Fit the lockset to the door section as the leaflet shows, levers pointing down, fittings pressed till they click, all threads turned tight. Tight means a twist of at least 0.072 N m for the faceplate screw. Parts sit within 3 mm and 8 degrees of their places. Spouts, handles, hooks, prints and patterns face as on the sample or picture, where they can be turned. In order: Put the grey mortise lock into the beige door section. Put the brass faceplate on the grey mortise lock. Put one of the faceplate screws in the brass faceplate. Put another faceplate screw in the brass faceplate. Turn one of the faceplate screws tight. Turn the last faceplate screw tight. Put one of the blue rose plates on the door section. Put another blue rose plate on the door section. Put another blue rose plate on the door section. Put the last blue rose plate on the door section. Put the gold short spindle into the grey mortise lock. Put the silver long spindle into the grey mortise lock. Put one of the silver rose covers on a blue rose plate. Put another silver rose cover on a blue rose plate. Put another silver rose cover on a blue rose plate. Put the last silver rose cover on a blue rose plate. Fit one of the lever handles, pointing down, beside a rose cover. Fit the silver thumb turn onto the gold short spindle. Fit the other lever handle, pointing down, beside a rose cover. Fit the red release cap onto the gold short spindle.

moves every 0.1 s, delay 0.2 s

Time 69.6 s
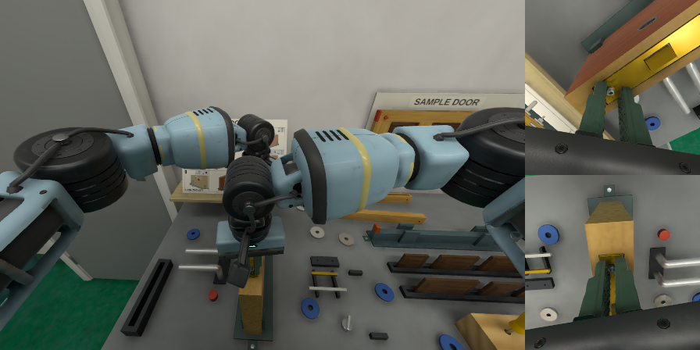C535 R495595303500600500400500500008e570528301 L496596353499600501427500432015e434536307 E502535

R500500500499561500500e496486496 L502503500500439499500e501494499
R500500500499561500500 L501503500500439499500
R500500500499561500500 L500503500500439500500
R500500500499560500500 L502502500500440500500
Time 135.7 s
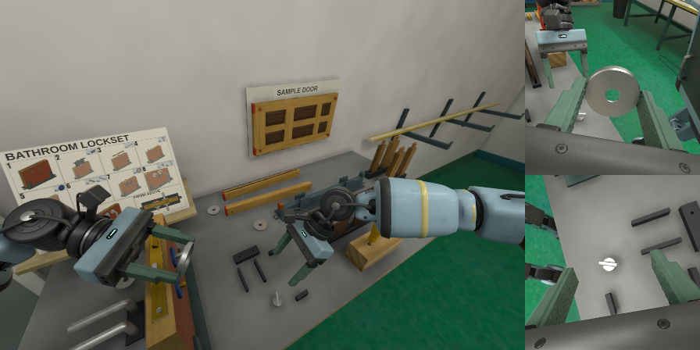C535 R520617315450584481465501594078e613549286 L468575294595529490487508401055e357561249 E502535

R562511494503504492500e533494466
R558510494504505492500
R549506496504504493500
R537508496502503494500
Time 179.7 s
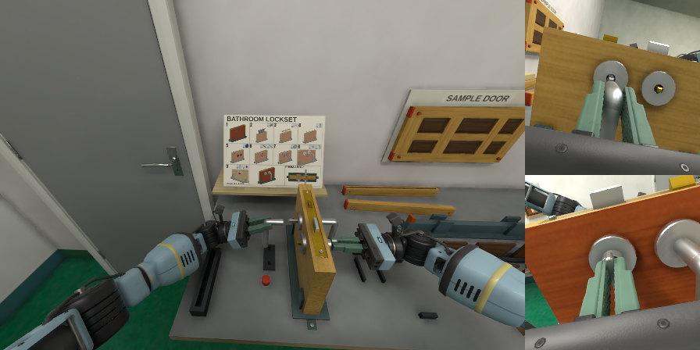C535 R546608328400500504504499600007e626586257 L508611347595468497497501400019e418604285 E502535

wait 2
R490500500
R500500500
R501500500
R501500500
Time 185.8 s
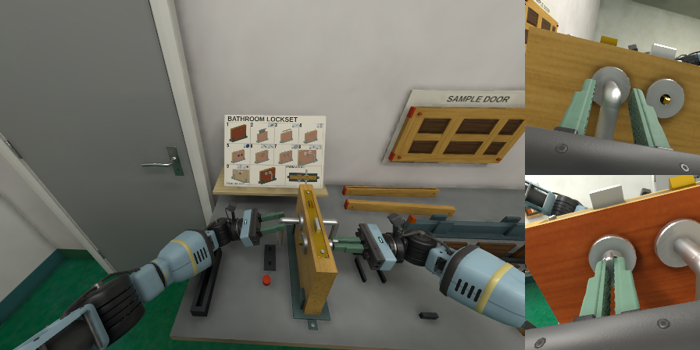C535 R547608328400501504504499600007e628586257 L516609347595468495494501400044e426604287 E502535

L477515494511493524500
L484519490513494528500
L490520486514498530500
L493519484515503530500
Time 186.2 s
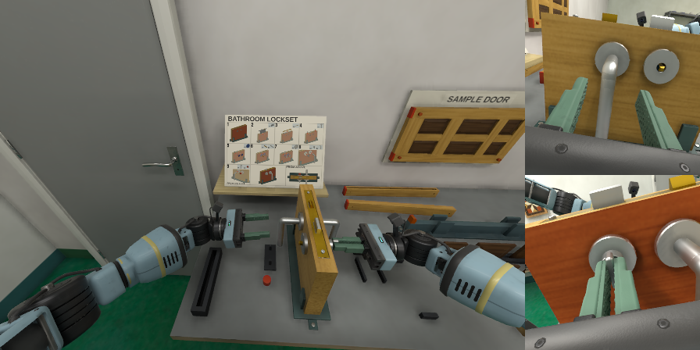C535 R547609328400501504504499600007e628586257 L506614345600496501501513401052e407600285 E502535

L496518484515507529500
L499518484515510529500
L500517483515514528500
R503499501 L501516483514516527500e514454524
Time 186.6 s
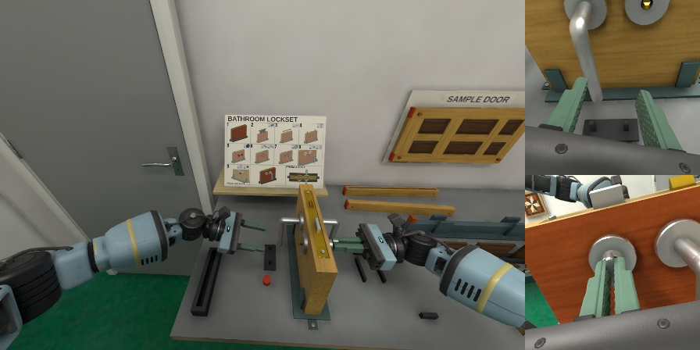C535 R547609328400501504504499600007e628586257 L503623338592538500486533407052e395585288 E502535

L502516484513518526500e522456524
L502515485512519526500e528461522
L502515485511519526500
L503513486512520525500
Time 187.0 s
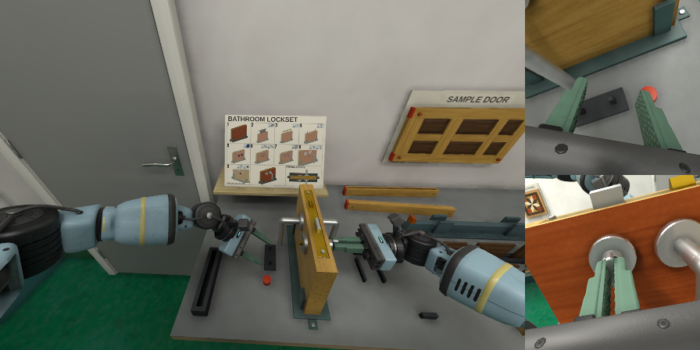C535 R547609328400501504504499600007e628586257 L503630331569572492450540423052e400565298 E502535

L503513487511521525500
L503513488510521525500
L503512490510520524500
L503511491509519522500
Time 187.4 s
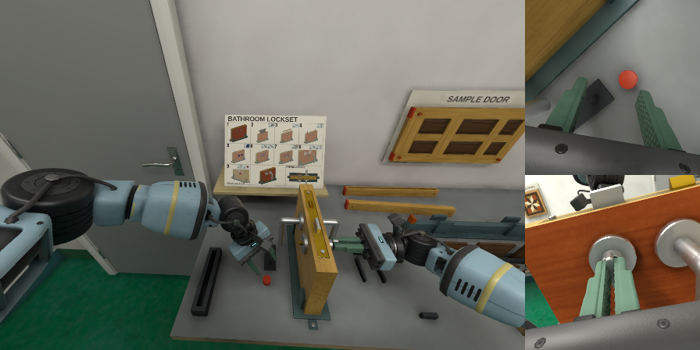C535 R547609328400501504504499600007e628586257 L504637325530595492414523454052e421551306 E502535

L502508494507515518500
L502505496505510514500
L501503498503505508500
L501501499
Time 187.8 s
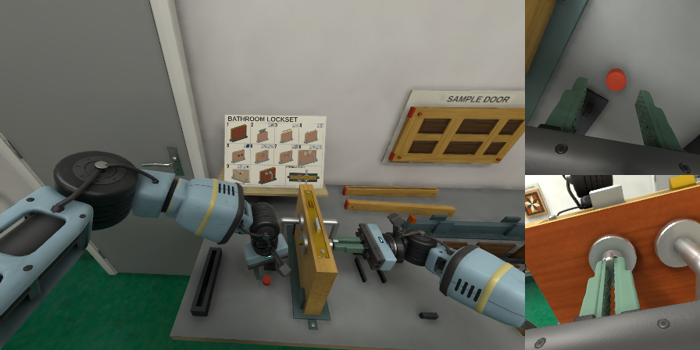C535 R547609328400501504504499600007e628586257 L504640322504600499403503475052e434547308 E502535

hold
hold
R503499501500500500517 L499507500500500499489
L498514501
L497518502e503510500
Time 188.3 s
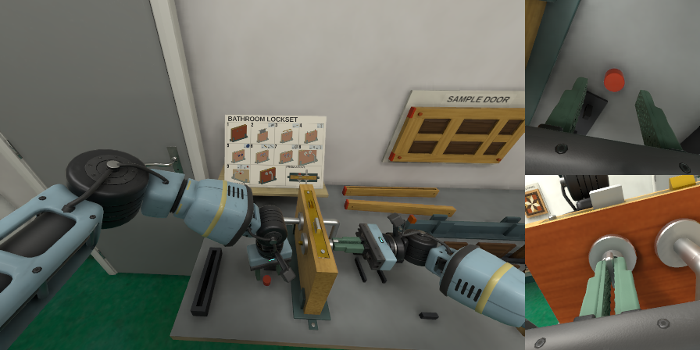C535 R547609328400501504504499600007e628586257 L504641322499600501403499477052e439546308 E502535

L498519502499500500500e504510500
R506501499 L499516502
R511501499500500499540 L499512500
R511497499500500499540 L500506500
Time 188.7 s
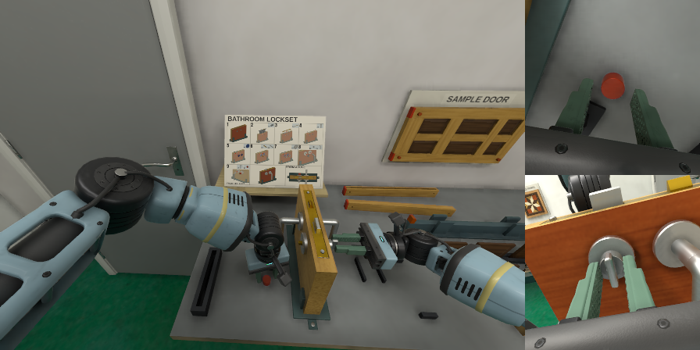C535 R548608328400501504504499600024e628586256 L503649323500600500403500477041e440552308 E502535

R506494498500500500537 L500504500500500500460
R499488497 L500502500
R494482497
R491474497499500500500
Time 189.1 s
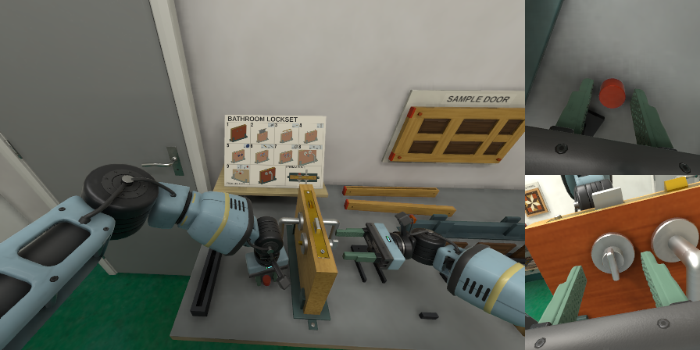C535 R552607327400501504504499600067e629585255 L503651323500600500403500478034e440553308 E502535

R490469496
R490465497
R491464497500499501500e505485501 L500498500
R491466498 L501488500500498498500
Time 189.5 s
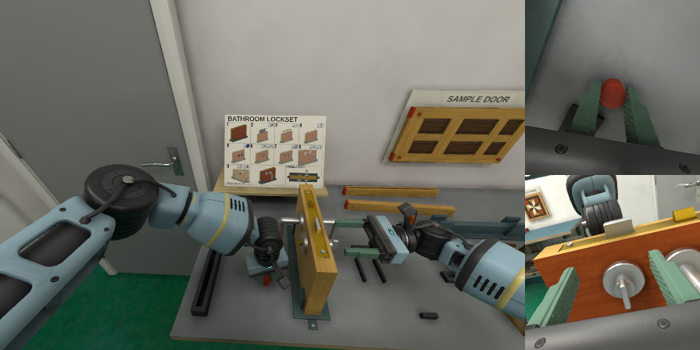C535 R548597326400501504504500600075e632581254 L503651323500600500403500478025e440553308 E502535

R491469498 L501478500499496495500
R492475498 L502474500494491488500
R493478498 L504473501490486480500
R494484499 L504475501487484477500
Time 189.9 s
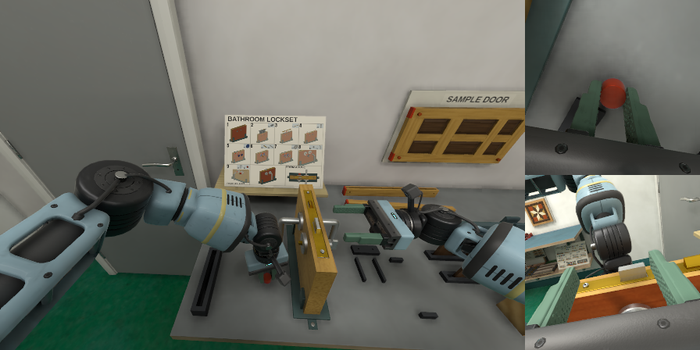C535 R544581325400501503503500600075e634575255 L504646323506600498404505473025e434550308 E502535

R496489500 L504477501485484477500
R498494500 L505478501483484478500
L505478501483484479500
L504478501482484480500
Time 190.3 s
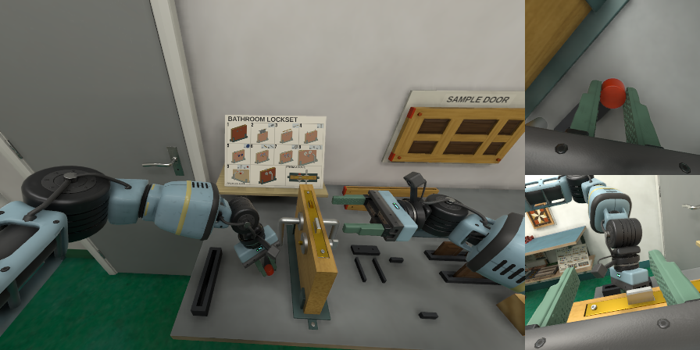C535 R542575324400501503503500600075e634573256 L506635323540590483419526448025e415556305 E502535

L503479502481484480500
L503480502480484481500
L502479503479484482500
L502478503479484482500
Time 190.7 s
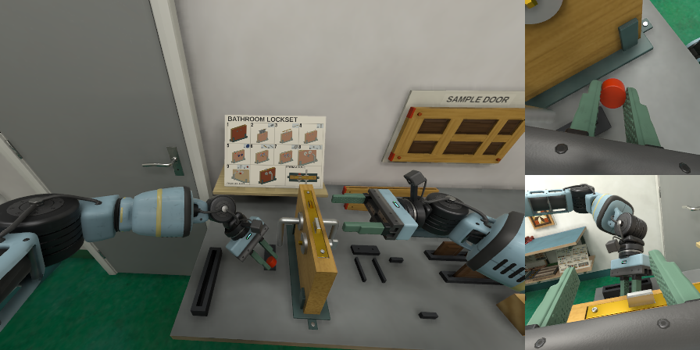C535 R542575325400501503503500600075e634573256 L508625324569568474443528423025e404567299 E502535

L502477503480484481500e483523485
L502476504480484480500e484523483
L501476504481484480500
L501475505483485481500
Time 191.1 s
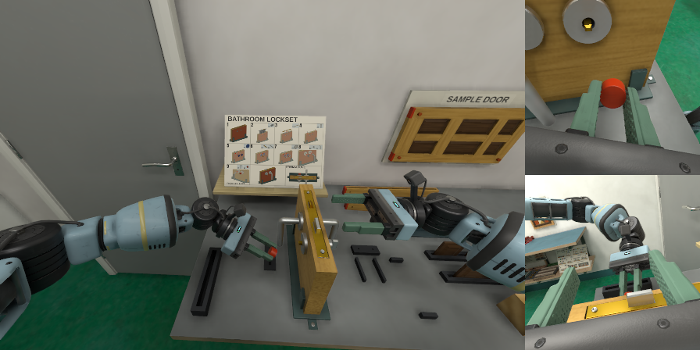C535 R542575324400501503503500600075e634573256 L508617324588542476467515407025e398575294 E502535

L500477505486487482500
L500481505491490485500
L500486503494492489500
L500492501497496494500
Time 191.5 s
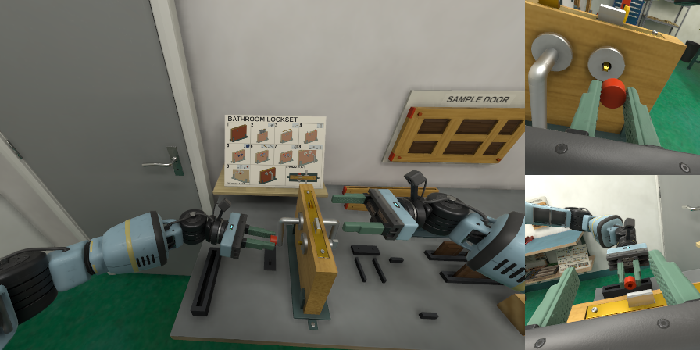C535 R542575324400501503503500600075e634573256 L509606327599511490490496401025e393585287 E502535

hold
hold
hold
L500500500
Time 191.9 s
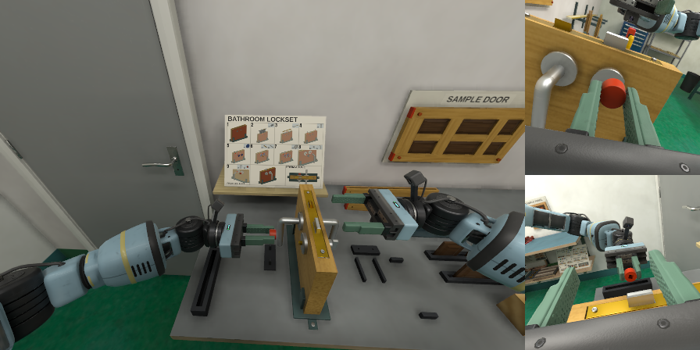C535 R542575324400501503503500600075e634573256 L509602328600500496496491400025e392590283 E502535

L501501500501500500500
L507506500508500500500
L514513500517500500500
L520518500523500500500
L521520501525499500500
L517517501521499500500
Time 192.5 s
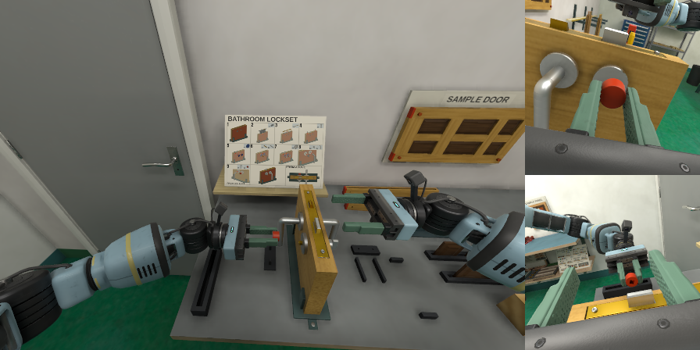C535 R542575324400501503503500600075e634573256 L512604328600500496496504400025e395593283 E502535

L512512500515500500500
L506506500508500500500
L502502500
hold
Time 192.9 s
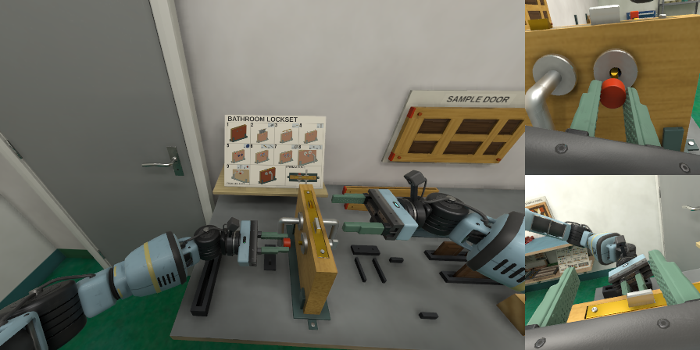C535 R542575324400501503503500600075e634573256 L519611328600500497497534406025e403600282 E502535

R500500500500501500500
hold
hold
L507495499500502500500
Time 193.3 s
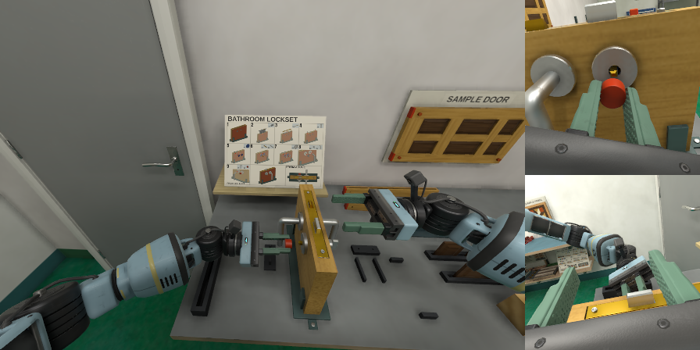C535 R542575324400501504504500600075e634573256 L520612328600500497497536407025e404600282 E502535

L513492498500504499500
L515494498
L512499499
L510500500
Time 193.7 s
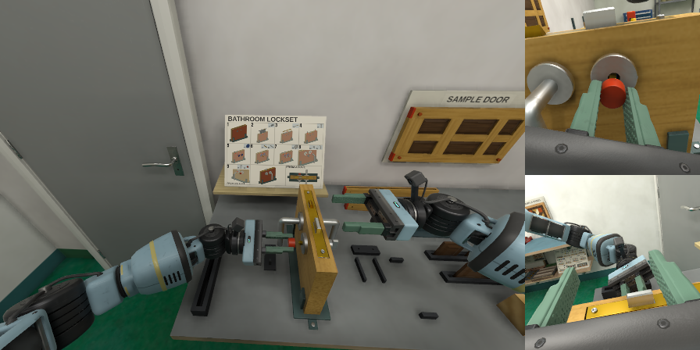C535 R542575324400501504504500600075e634573255 L522610328600499494495536407025e406600284 E502535

L508500500e505497505
L505500501e502497504
hold
L503500501
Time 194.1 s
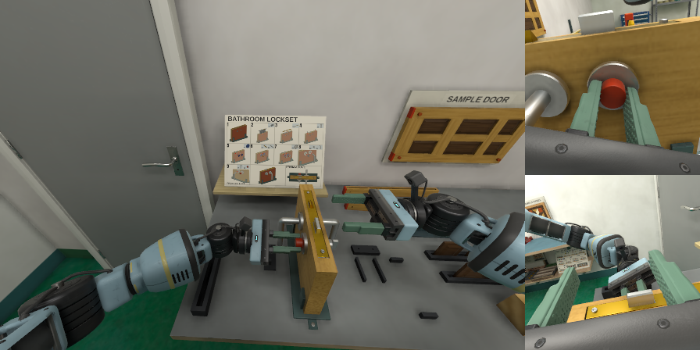C535 R542575324400501504504500600075e635573256 L527609327600499493494536407025e409600286 E502535

hold
L504500501
L509500501
L514500501
L517500501
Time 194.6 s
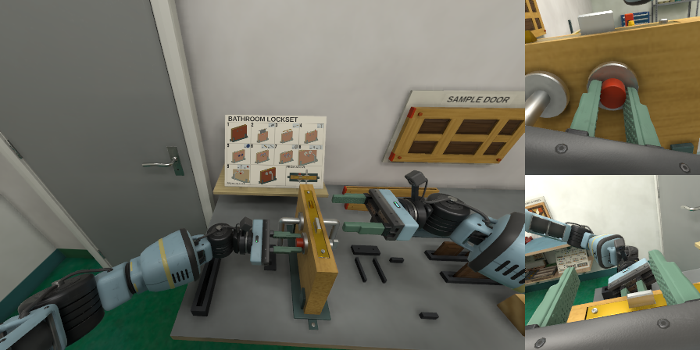C535 R542574324400501504504500600075e635573256 L527609327600499493494536407025e410600286 E502535

L518500501
L519500501
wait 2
L508500501
L500500501
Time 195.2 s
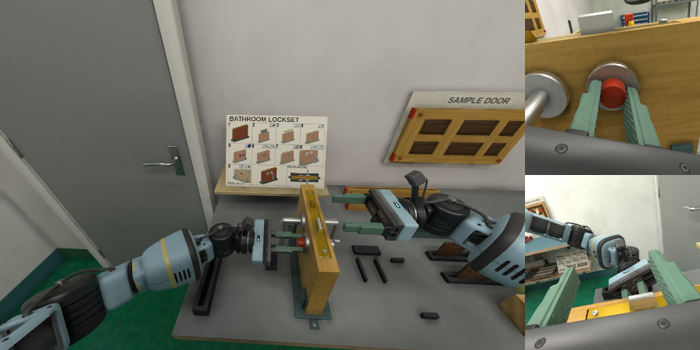C535 R542574324400501504504500600075e636573256 L528609327600499493494536407025e412600286 E502535

L499500501
L499500501
hold
hold
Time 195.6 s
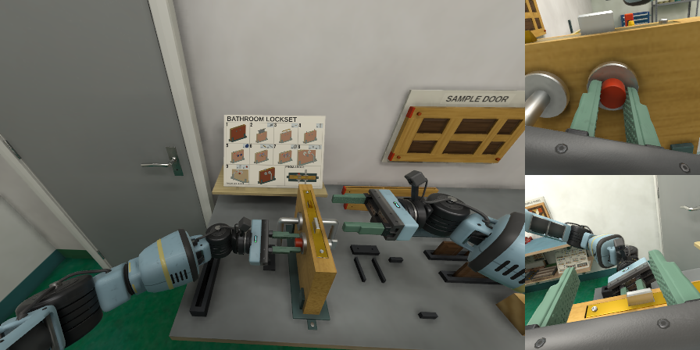C535 R542575324400501504504500600075e634573255 L526609327600499494494536407025e408600285 E502535

hold
R512501500 L499500501500500500519
R524502499 L497500501
R532504499 L486500501
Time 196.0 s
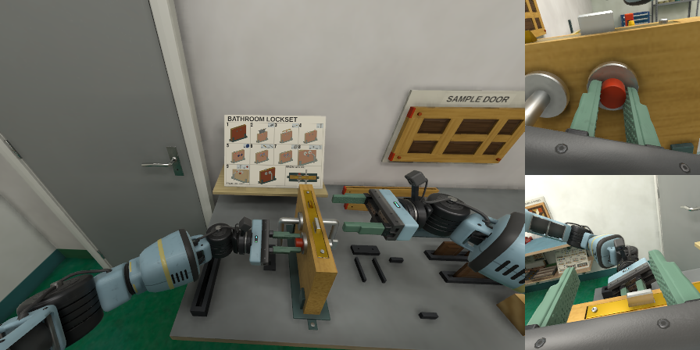C535 R542575324400501504504500600075e634573255 L526609327600499494494536407025e409600285 E502535

R534506499 L475500499
R532513499e505495491 L466499498
R528518499 L464499498
R521516499 L470500498
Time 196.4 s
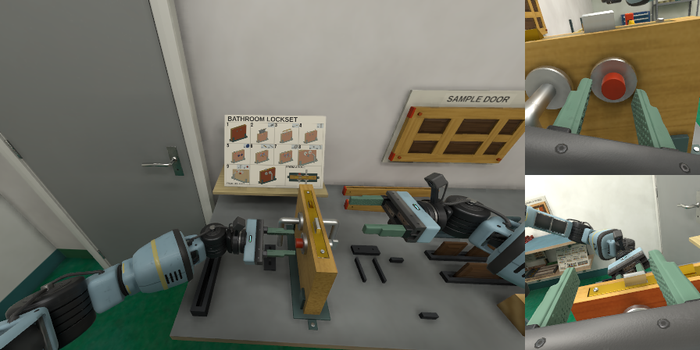C535 R554576324400501504504500600075e637571250 L521609327600499494494536407044e405599284 E502535

R513513499 L479500499
R506508500 L489499499
hold
R500500500 L500500500
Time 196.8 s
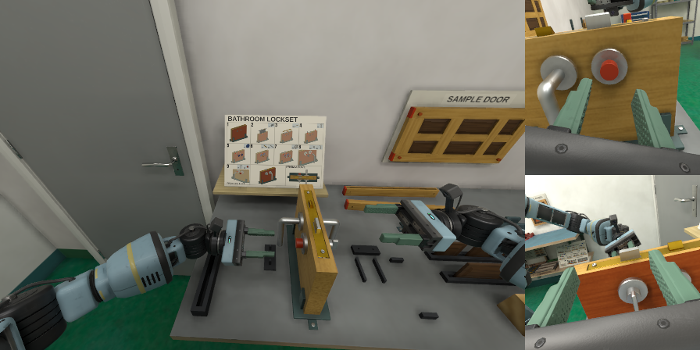C535 R564583323400500504504500600075e638571248 L508609326600499494494536407044e396598279 E502535

hold
hold
hold
hold
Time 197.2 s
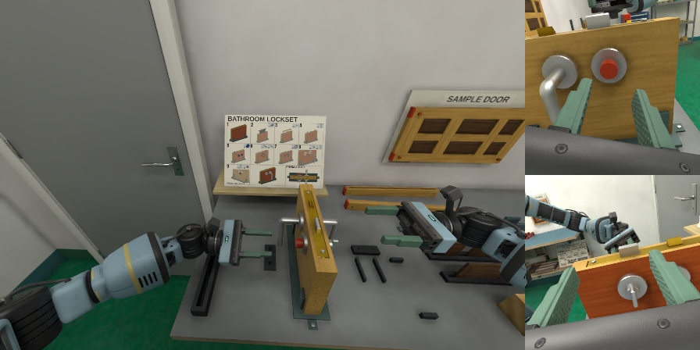C535 R564583323400500504504500600075e638571248 L507609326600499494494536407044e395598279 E502535

hold
hold
hold
hold
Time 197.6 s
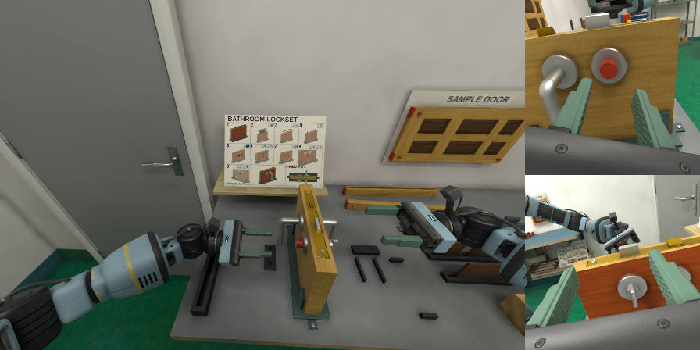C535 R564583323400501504504500600075e638571248 L507609326600499494494536407044e395598279 E502535

done
